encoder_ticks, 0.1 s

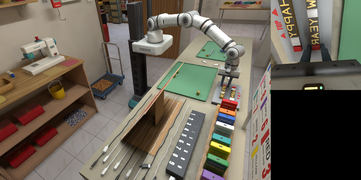R joints 26 73 43 0 64 63, 730 -323 34, 0 -1 -100, -100 -2 0, 26. Torso joints 573. Base. Camera 721 -1294 642, -48 65 -59, 84 54 -9
2340,2876,2538,2045,2774,2770,26,573,0,0,2048

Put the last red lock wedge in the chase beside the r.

2341,2877,2539,2046,2775,2769,34,573,0,0,2048
